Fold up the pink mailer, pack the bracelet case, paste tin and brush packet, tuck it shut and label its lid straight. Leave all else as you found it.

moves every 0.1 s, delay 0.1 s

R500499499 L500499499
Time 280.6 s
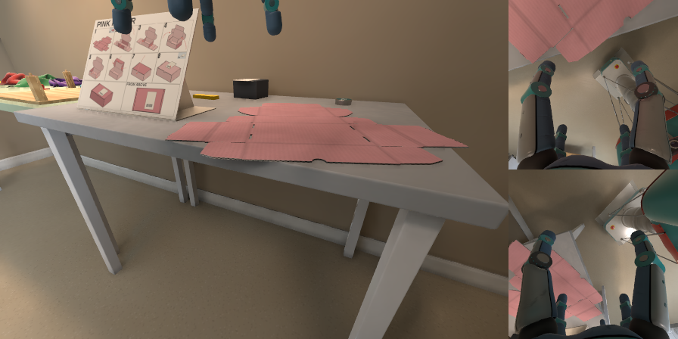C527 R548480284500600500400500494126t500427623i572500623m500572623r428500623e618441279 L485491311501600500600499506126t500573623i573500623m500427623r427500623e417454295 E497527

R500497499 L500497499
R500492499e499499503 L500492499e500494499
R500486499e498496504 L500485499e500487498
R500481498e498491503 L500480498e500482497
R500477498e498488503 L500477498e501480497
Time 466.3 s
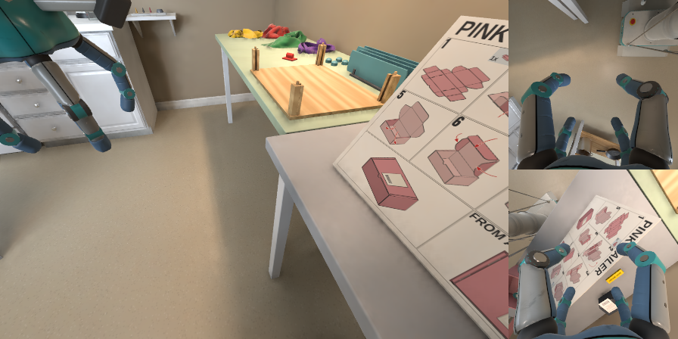C542 R581488310499600506599500514088t500450623i551500623m500551623r449500623e636449259 L450529303500599514573510432087t500550623i550500623m500450623r450500623e380477278 E498542

R563502503497521500500
R561507502497521500500
R560512500498520500500
R558520498499518500500
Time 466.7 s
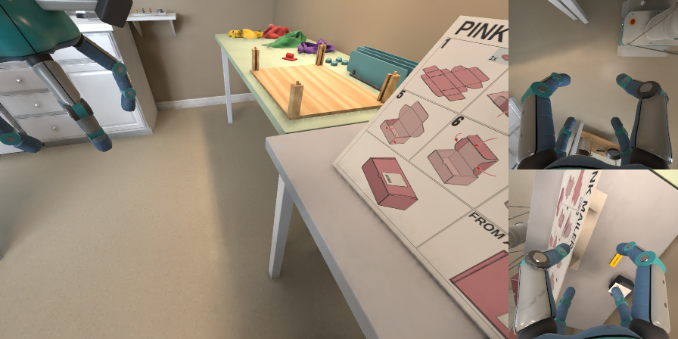C542 R608490310500600502598501483088t500450623i551500623m500551623r449500623e641447244 L450529303500599514573510433087t500550623i550500623m500450623r450500623e380477278 E498542

R555527497499517500500
R550535496499515500500
R545540495500513500500
R541543495500511500500
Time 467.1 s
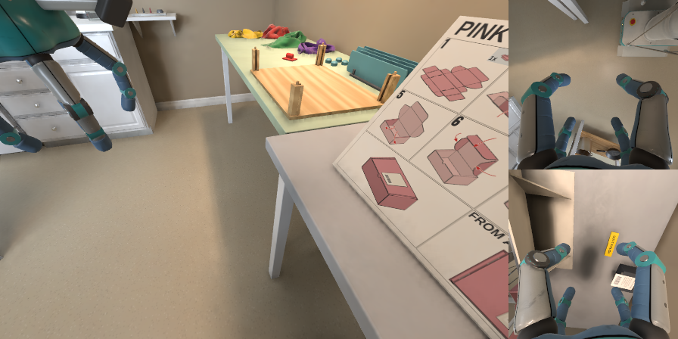C542 R631504309499600500591501460088t500450623i551500623m500551623r449500623e643447237 L450529303500599514573510433087t500550623i550500623m500450623r450500623e380477278 E498542

R537544494500510500500
R532545495500508499500
R526546496500507499500
R518548497500505500500
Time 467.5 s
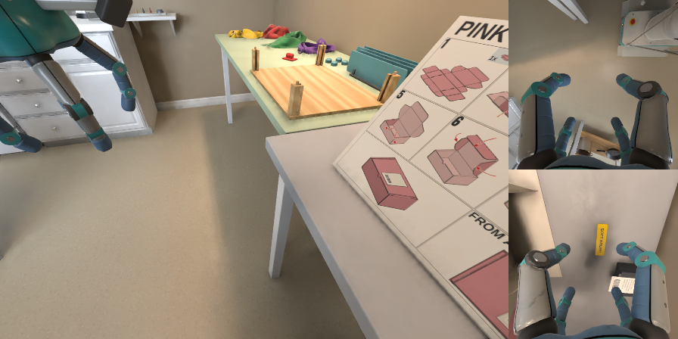C542 R647523307500600500585500447088t500450623i551500623m500551623r449500623e644452238 L450529303500599514573510433087t500550623i550500623m500450623r450500623e380477278 E498542

R511549498501503500500
R505545498
R501537499e500515511
R499520499500500500500e499506508
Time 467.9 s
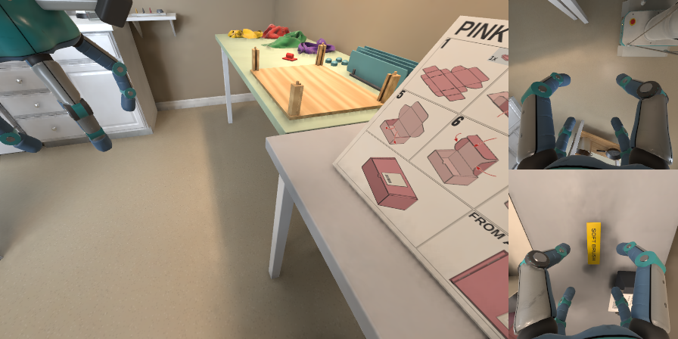C542 R651544306500600500583500444088t500450623i551500623m500551623r449500623e644459242 L450529303500599514573510433087t500550623i550500623m500450623r450500623e380477278 E498542

R499505500e499501504
hold
hold
hold
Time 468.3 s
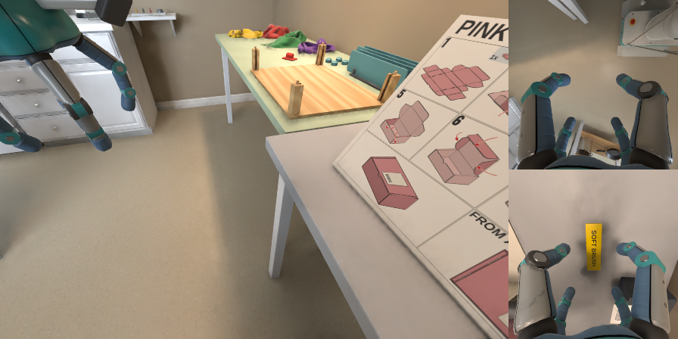C542 R651547306500600500583500444088t500450623i551500623m500551623r449500623e644459243 L450528303500599514573510433087t500550623i550500623m500450623r450500623e380476278 E498542

R500499499
R500504499
R501513498
R501523497
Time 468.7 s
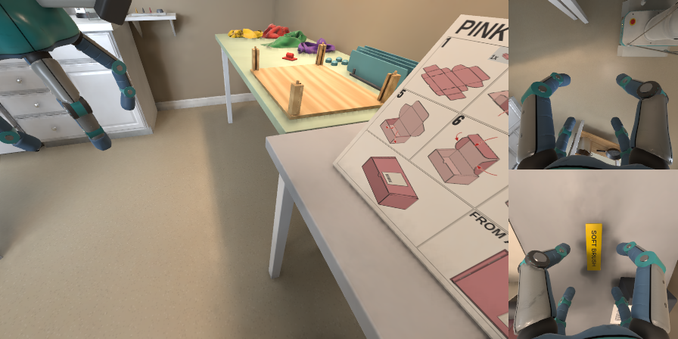C542 R651548306500600500583500444088t500450623i551500623m500551623r449500623e644460244 L450528303500599514573510433087t500550623i550500623m500450623r450500623e380476278 E498542

R502530497
R502533497
R501534498
R500531499
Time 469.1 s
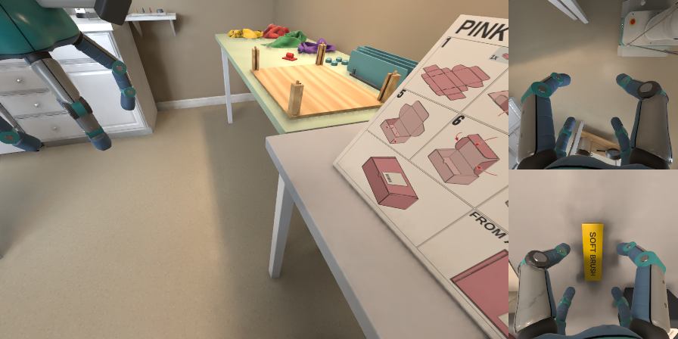C542 R652562305500600500583500444088t500450623i551500623m500551623r449500623e644468247 L450528303500599514573510433087t500550623i550500623m500450623r450500623e380476278 E498542

R500525499
R500515499
R499506499
hold
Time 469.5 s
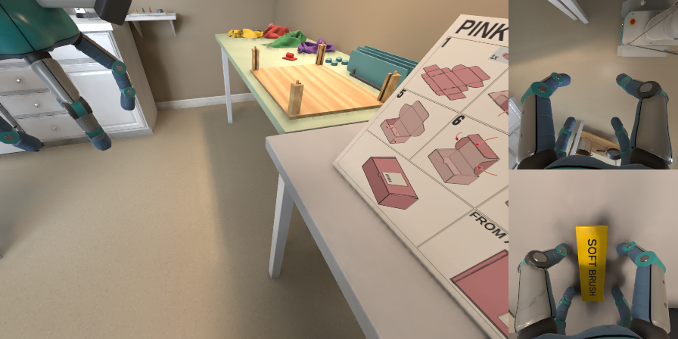C542 R652572305500600500583500444088t500450623i551500623m500551623r449500623e643473249 L450528303500599514573510433087t500550623i550500623m500450623r450500623e380476278 E498542

hold
R500499500t500506500i496500500m500495500r505500500
hold
Ri496500500
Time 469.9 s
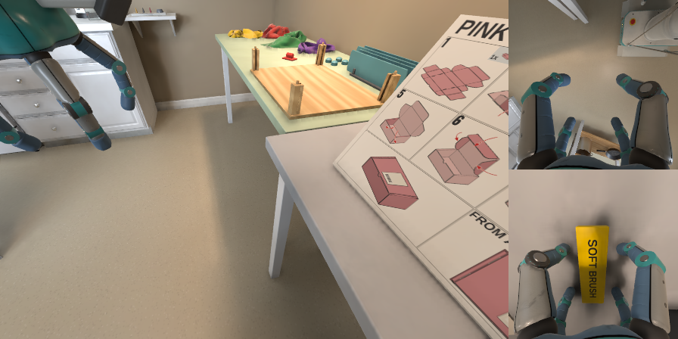C542 R652572305500600500583500444084t500452623i549500623m500550623r451500623e643473249 L450528303500599514573510433087t500550623i550500623m500450623r450500623e380476278 E498542

Rt500504500i495500500m500495500r505500500
Rt500504500i495500500m500495500r505500500
Rt500504500i495500500m500495500r505500500
Rt500505500i495500500m500495500r505500500
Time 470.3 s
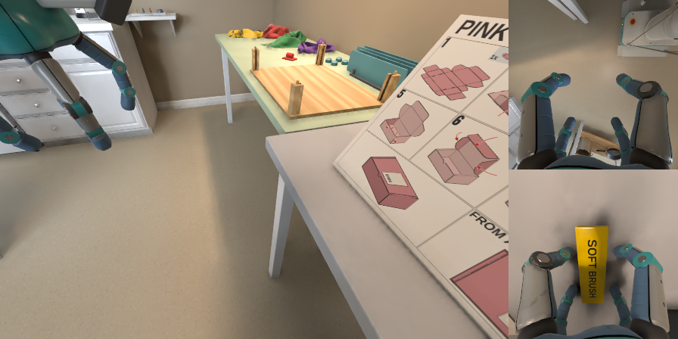C542 R652572305500600500583500444074t500458623i544500623m500545623r457500623e643473249 L450528303500599514573510433087t500550623i550500623m500450623r450500623e380476278 E498542

Rt500505500i495500500m500495500r505500500
Rt500505500i495500500m500495500r505500500
Rt500505500i495500500m500495500r505500500
Rt500505500i495500500m500495500r505500500
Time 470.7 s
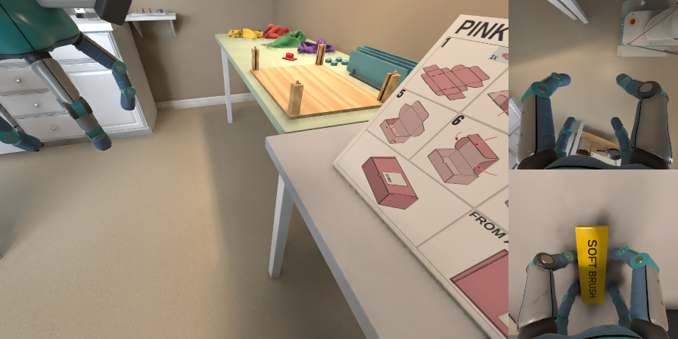C542 R652572305500600500583500444064t500463623i539500623m500540623r462500623e643473249 L450528303500599514573510433087t500550623i550500623m500450623r450500623e380476278 E498542

Rt500505500i495500500m500495500r505500500
Rt500505500i495500500m500495500r505500500
Rt500505500i494500500m500495500r506500500
Rt500500499i499500500m500495500r505500500
